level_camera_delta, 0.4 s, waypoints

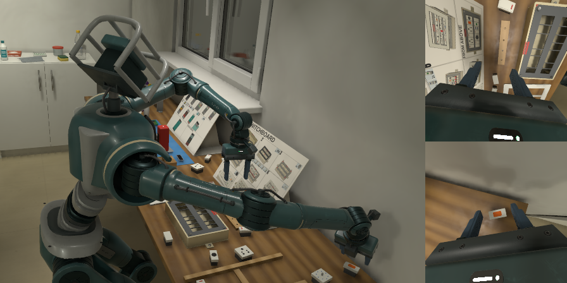R 502 744 974, 32 85 41, 79 0 -62, 62. L 142 659 1272, 2 100 -6, -96 0 -26, 64. Base. Camera 814, 3 38 92, 100 -9 0

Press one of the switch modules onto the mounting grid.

R500500500500499500500 L530540410505505501500 B500500500
